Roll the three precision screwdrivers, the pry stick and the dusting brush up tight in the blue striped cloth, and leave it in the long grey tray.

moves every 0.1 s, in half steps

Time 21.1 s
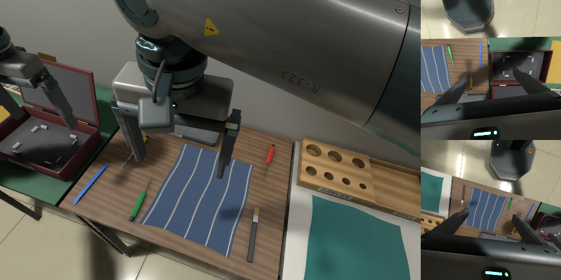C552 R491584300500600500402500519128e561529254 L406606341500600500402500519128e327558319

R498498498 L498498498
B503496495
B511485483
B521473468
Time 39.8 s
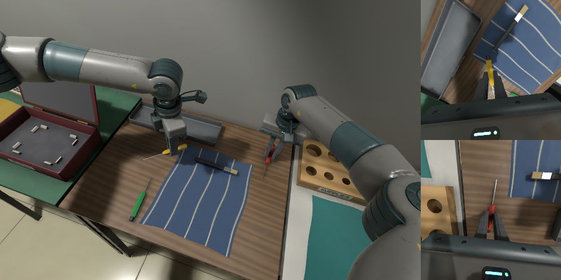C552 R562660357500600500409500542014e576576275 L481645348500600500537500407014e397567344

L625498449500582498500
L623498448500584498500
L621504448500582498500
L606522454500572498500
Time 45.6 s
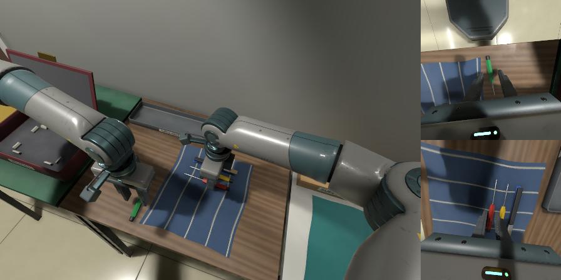C552 R511659330500600500534500594021e574570277 L457654313500600500403500525038e379574343

L498538502
L500536502502496498500
L500524500
hold
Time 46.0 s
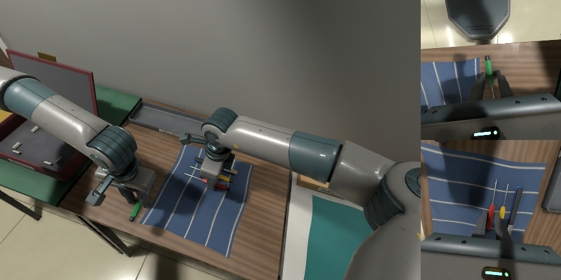C552 R511659330500600500534500594021e574570277 L457660313500600500403500523032e379578343

L498504498500500500500
hold
L498500498500500500468
hold
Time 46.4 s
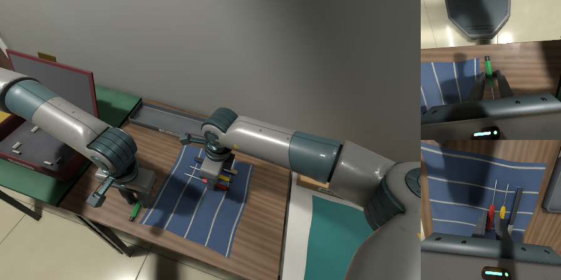C552 R511659330500600500534500594021e574570277 L457660313500600500403500523024e379579343

L500498498
hold
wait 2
R500464498e500476498 L500462498
R510430502500500500503e508456489 L506428499500496500500
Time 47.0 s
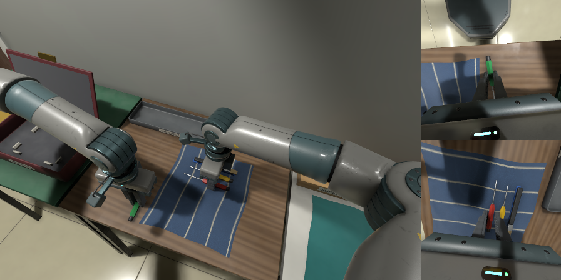C552 R511659330500600500534500594021e574569277 L457660313500600500403500523014e379578343

R541410510 L528408502500478500500
R580416520500500500503 L552414506500456500500
R616444532 L577440510500438502500e574464503
R640472538500500500503 L591466512500426500500e585476501
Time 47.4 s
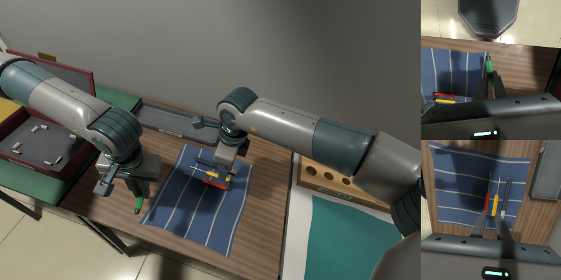C552 R521646333500600500534500594026e578562272 L463646314500600500400500504014e385570344

R649488541 L599486513500422500500
R648496539 L599496513500418498500
R628500534 L599496513500418498500
R601506526 L597498513500418498500
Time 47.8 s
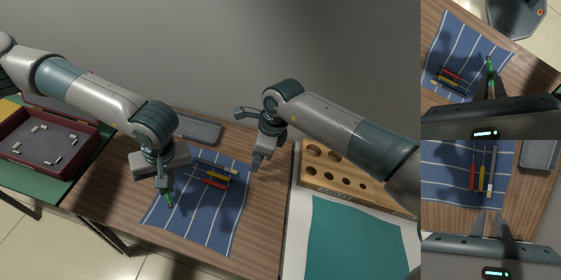C552 R545645340500600500534501594029e584563265 L480645317499600500408499460014e400569343

R564506516 L597498513500418498500
L597498513502418498500
L599498515502418498500
L595504513502422498500
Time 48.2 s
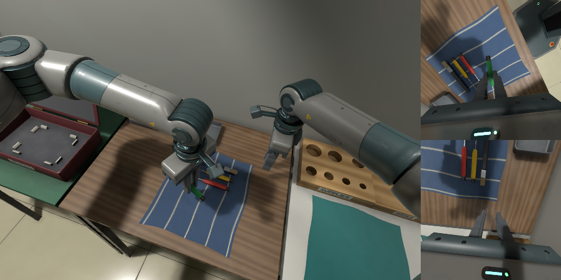C552 R553646342500600500534500594029e585565264 L496645319499600500436499423014e414569341

L579526510500434498500
L560552507500450498500
L535564507500468498500
L517562507
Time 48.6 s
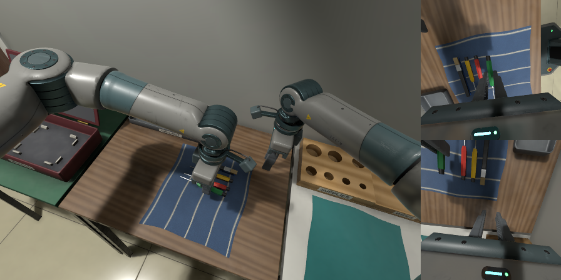C552 R553646342500600500534500594029e585564264 L507651321499600499464499407014e425574338

L507554507
L501546506
L499532504
L498516502500500500510
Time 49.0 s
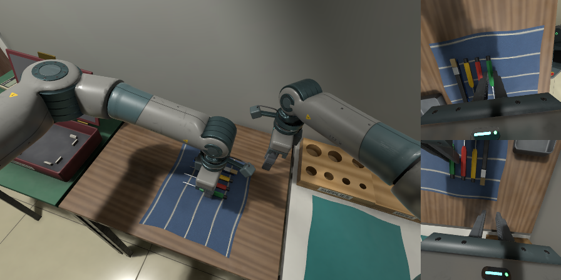C552 R553646342500600500534500594029e585564264 L508659322500600500466500406014e426579338

L498504500500500500507
hold
hold
hold
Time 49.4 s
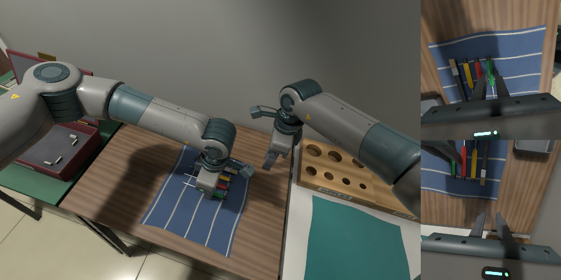C552 R553646342500600500534500594029e585564264 L508660322500600500466499406021e426580338

hold
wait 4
R498498500 L496460501
L493424509502500500504
R496498499 L479406543
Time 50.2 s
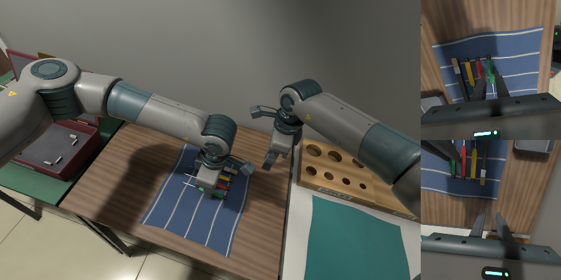C552 R553646342500600500534500594029e585564264 L508656323500600500466500406025e425577338

L461416579500500500504e451446515
L446444615
L435470636500500500505
L431490645
